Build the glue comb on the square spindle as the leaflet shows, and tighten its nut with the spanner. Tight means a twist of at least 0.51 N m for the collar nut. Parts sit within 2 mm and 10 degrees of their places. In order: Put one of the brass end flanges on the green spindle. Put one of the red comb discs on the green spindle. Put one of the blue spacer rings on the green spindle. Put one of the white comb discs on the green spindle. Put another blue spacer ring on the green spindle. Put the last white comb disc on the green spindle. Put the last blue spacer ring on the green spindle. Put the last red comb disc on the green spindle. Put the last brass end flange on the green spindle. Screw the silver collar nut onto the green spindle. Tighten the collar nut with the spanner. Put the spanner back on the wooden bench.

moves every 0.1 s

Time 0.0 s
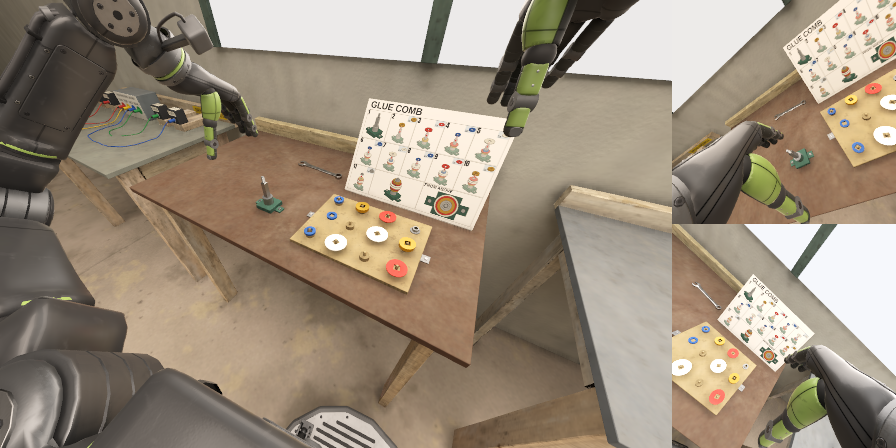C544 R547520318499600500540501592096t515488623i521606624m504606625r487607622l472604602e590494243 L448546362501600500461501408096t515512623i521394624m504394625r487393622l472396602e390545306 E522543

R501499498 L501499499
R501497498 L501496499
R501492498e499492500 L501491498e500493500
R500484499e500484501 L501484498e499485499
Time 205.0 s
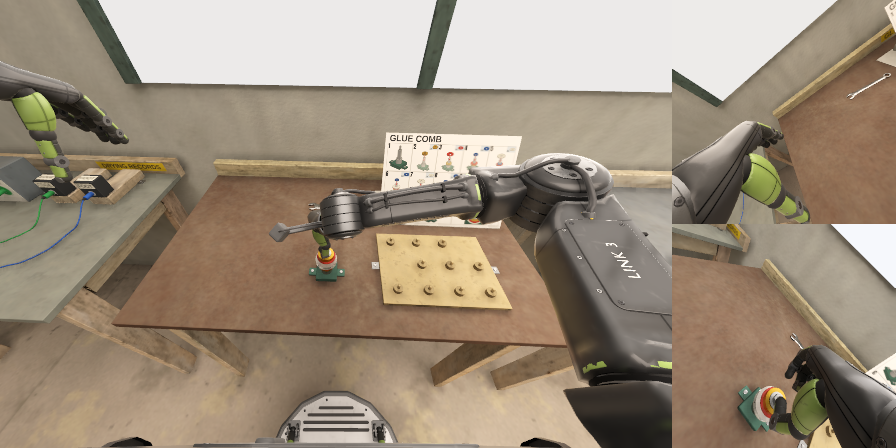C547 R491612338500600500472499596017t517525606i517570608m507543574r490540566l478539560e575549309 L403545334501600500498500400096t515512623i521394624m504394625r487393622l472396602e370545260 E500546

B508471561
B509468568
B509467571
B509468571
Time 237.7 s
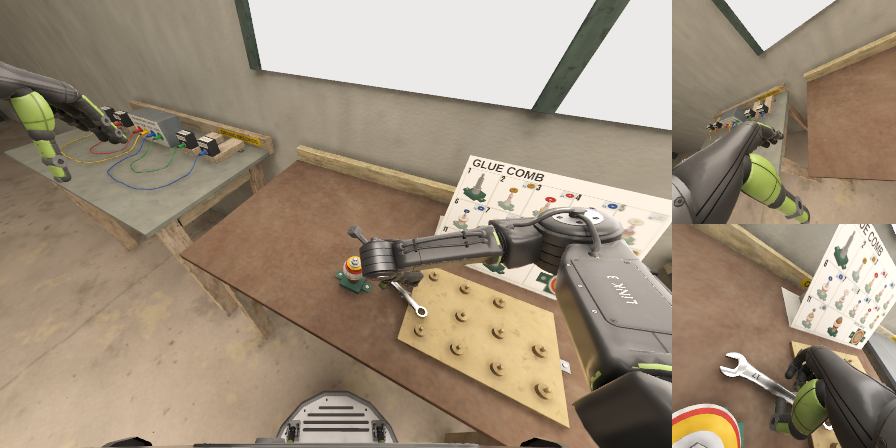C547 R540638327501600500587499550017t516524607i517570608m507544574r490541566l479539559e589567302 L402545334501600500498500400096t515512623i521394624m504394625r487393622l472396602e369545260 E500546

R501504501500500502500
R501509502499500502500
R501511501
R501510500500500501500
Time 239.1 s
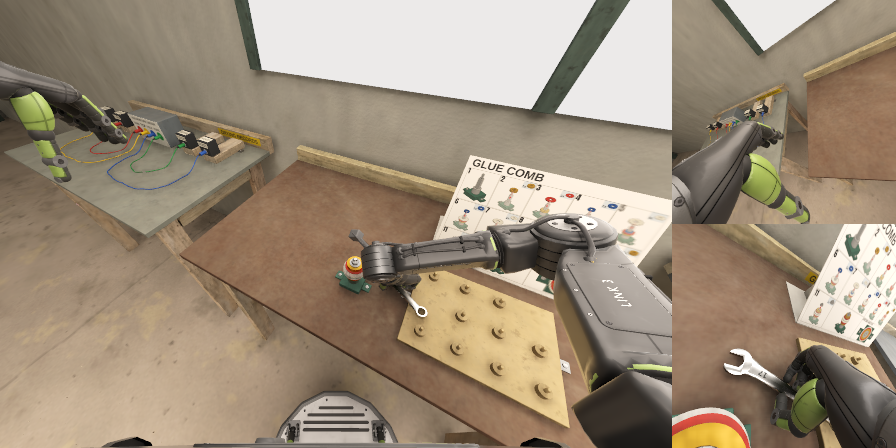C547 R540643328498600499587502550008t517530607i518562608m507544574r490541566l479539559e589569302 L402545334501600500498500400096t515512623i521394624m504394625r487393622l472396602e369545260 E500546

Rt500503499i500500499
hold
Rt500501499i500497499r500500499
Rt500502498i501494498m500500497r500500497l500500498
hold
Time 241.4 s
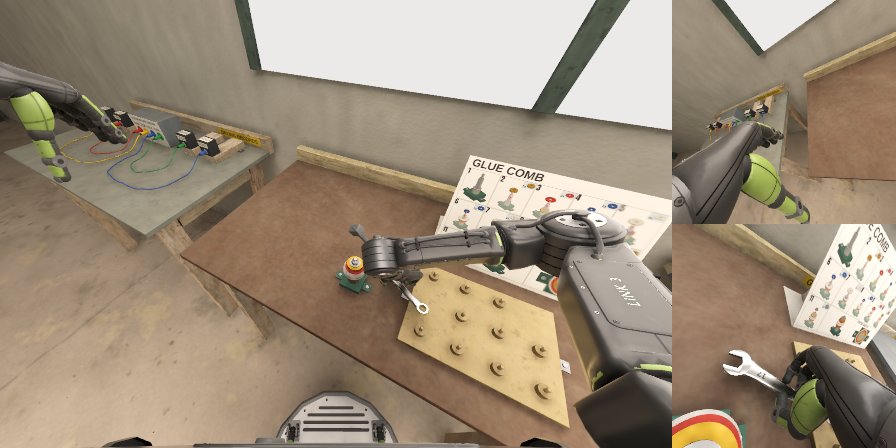C547 R540639328498600499587502550006t518532607i518560608m507545564r490542558l478541552e590568302 L402545334501600500498501400096t515512623i521394624m504394625r487393622l472396602e369545260 E500546

R501495499
hold
hold
hold
R502498504500499500500
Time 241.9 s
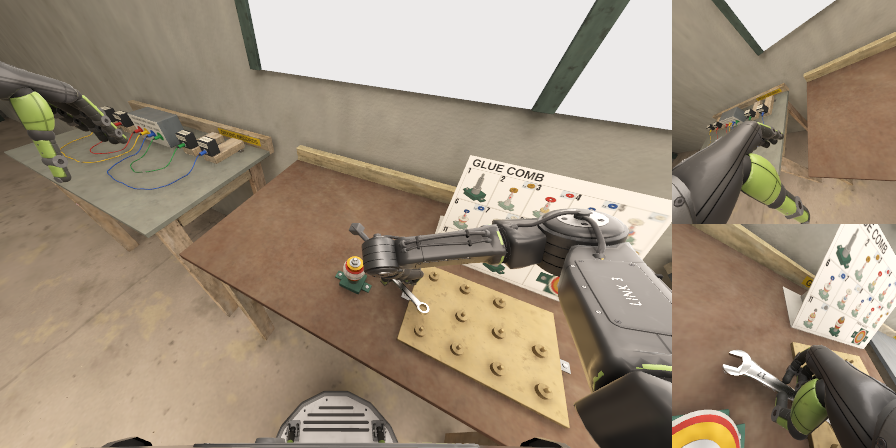C547 R540638328498600499587502550006t518532607i518560608m507545564r490542558l478541552e590567302 L402545334501600500498500400096t515512623i521394624m504394625r487393622l472396602e369545260 E500546

R502497510500498500500e501493501
R503496519500496500500e499491502
R503496527500494500500e499491502
R504498533500493500500
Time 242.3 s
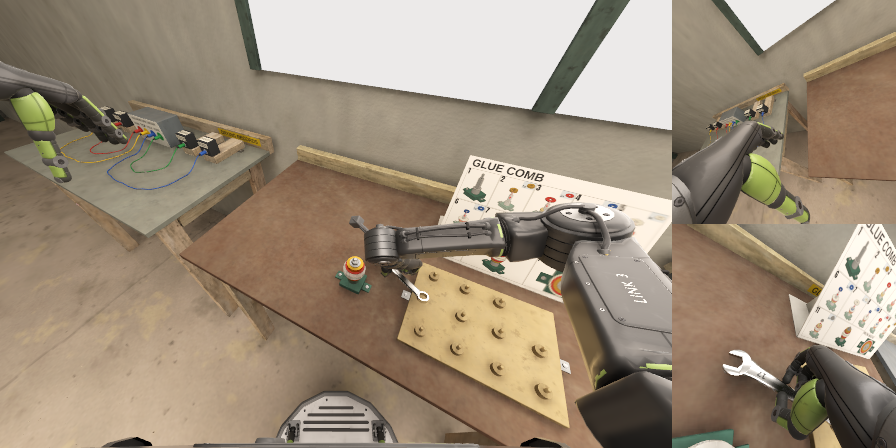C547 R541637336498600499584502555006t518532607i518560608m507545564r490542558l478541552e590564302 L402545334500600500498500400096t515512623i521394624m504394625r487393622l472396602e369545260 E500546

R505499536500492500500
R505501537500492501500
R505501537501492501500
R505501537501492500500e494497503
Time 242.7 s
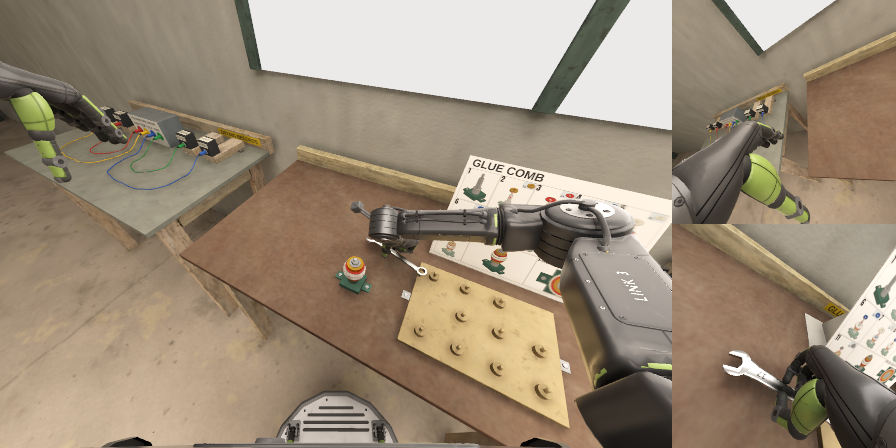C547 R543638352498600498576503564006t518532607i518560608m507545564r490542558l478541552e589563303 L402545334500600500498500400096t515512623i521394624m504394625r487393622l472396602e369545260 E500546

R504501537501492500500e490498505
R504500537501492500500e488499506
R505501537501491500500
R505501538501491500500
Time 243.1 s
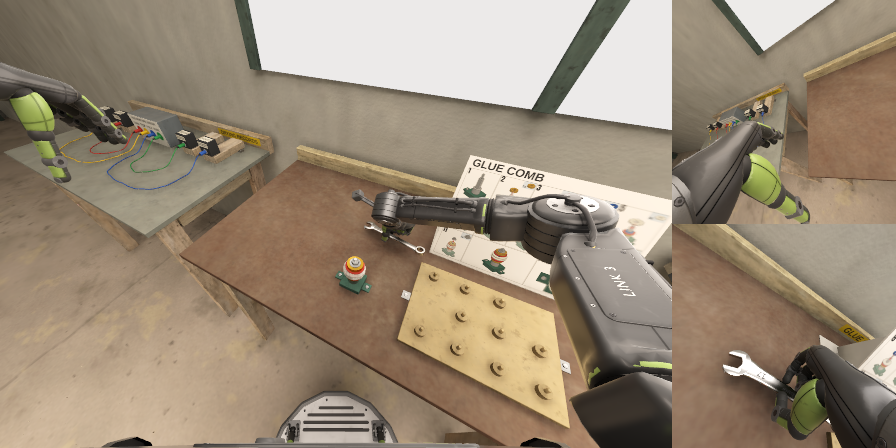C547 R545639369498600498568503574006t518532607i518560608m507545564r490542558l478541552e585563305 L402545334501600500498500400096t515512623i521394624m504394625r487393622l472396602e369545260 E500546

R505501537501492500500
R504501536501492500500
R504502534501492500500
R503507528501494500500
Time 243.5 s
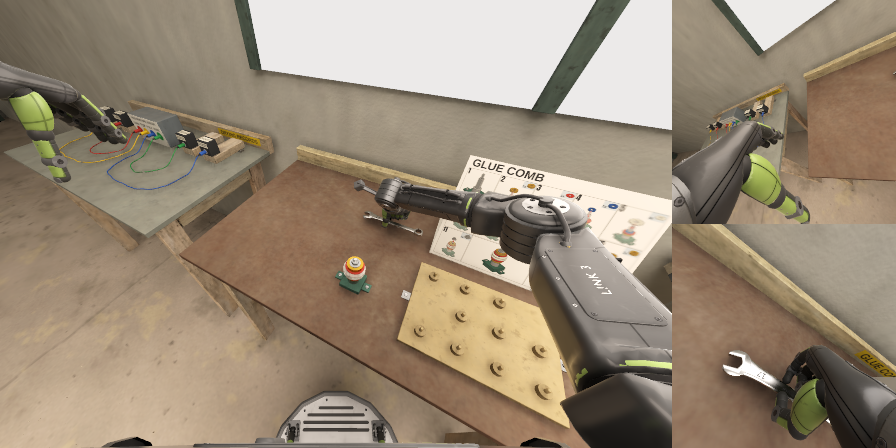C547 R547640385499600498558503581006t518532607i518560608m507545564r490542558l478541552e577566307 L402545333500600500498500400096t515512623i521394624m504394625r487393622l472396602e369545260 E500546

R503510519501496500500
R502511508
R501508501e492504501
R500505499500500501500
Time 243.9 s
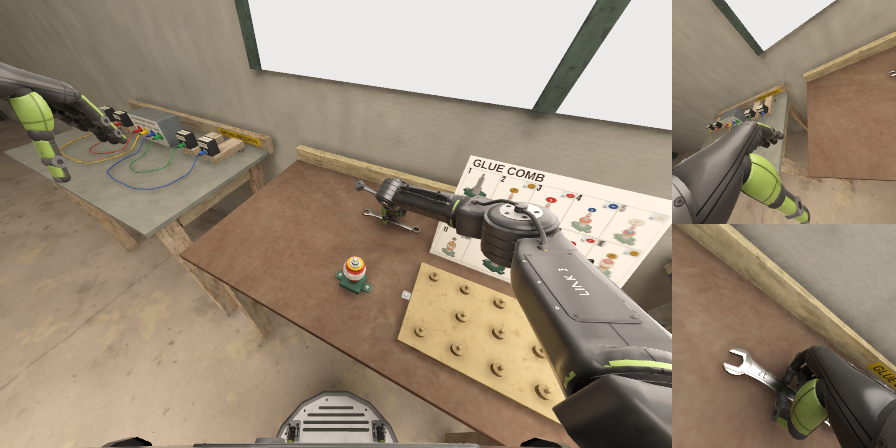C547 R547645390499600498555502583006t518532607i518560608m507545564r490542558l478541552e572569308 L402545333500600500498501400096t515512623i521394624m504394625r487393622l472396602e369545259 E500546

hold
R501500498500500500500
hold
hold
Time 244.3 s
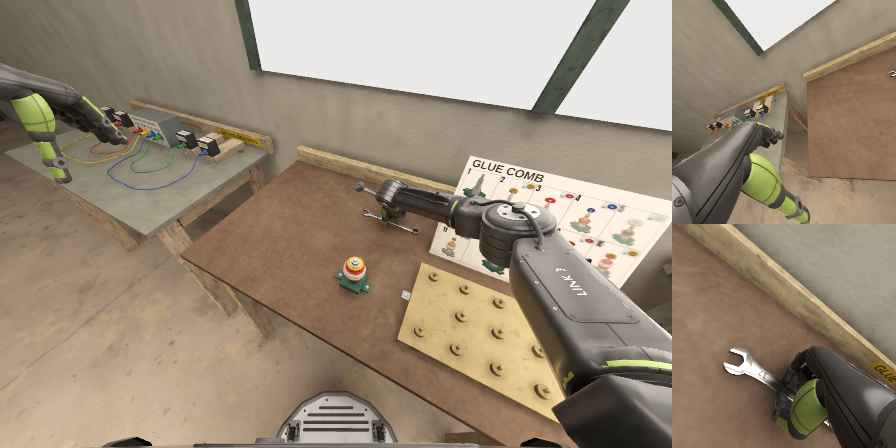C547 R547645391499600498555502584006t518532607i518560608m507545564r490542558l478541552e572569308 L402545333501600500498500400096t515512623i521394624m504394625r487393622l472396602e369545260 E500546

Rt499501499
Rt500501500i500498500
Rt500499500i500501500
Rt500496501i500504500
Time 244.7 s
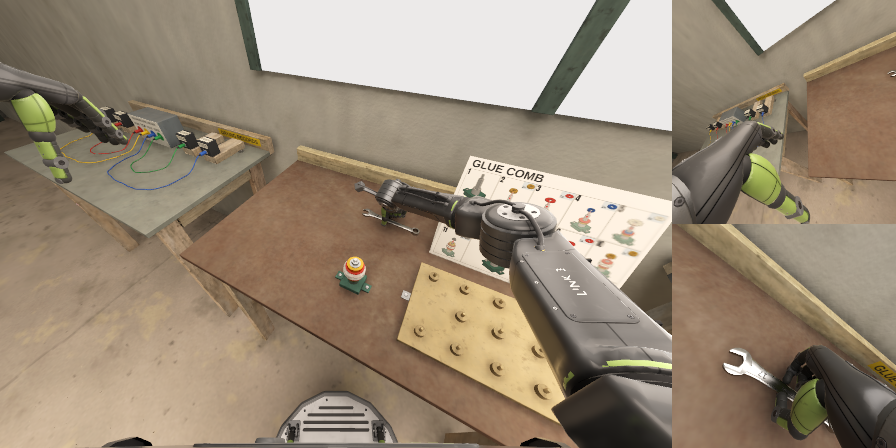C547 R547645391499600498555502583007t518531607i518561608m507545564r490542558l478541552e572569308 L402545334501600500498500400096t515512623i521394624m504394625r487393622l472396602e369545260 E500546

Rt500494501i500506500
R500499499t499486500i498516499m500499504r500498503l500498502
Rt497486504i497518505m500500506r500497504l500498503
Rt497489504m500500506r501497504l501498503
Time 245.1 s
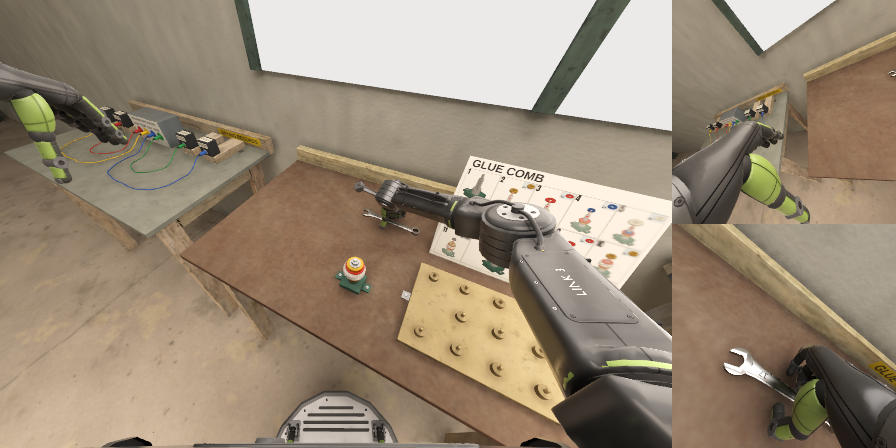C547 R547645391499600498555502584029t516516610i516576610m507544569r490539561l478539555e572569308 L402545333501600500498500400096t515512623i521394624m504394625r487393622l472396602e369545260 E500546

Rt498494503i498508504m500500505r500500502l501499503
Ri499507503m500499504r500500502
Ri499507502r500500502l500500502
Rr500500502l500500502
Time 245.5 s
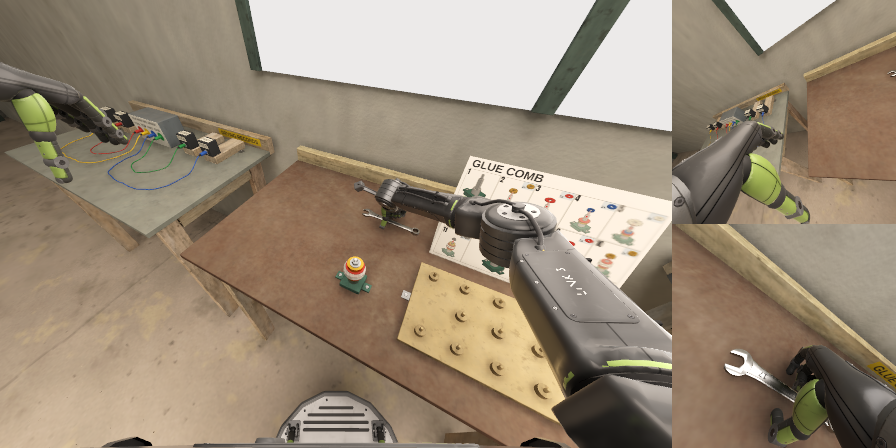C547 R547645391499600499555502584035t515512612i515579612m507543574r490539564l479538558e572569309 L402545334501600501498501400096t515512623i521394624m504394625r487393622l472396602e369545260 E500546

Ri499507502
R502498498i499507502r500501501
R502493498i499507502r500501501l500501501
R502484498r500501501
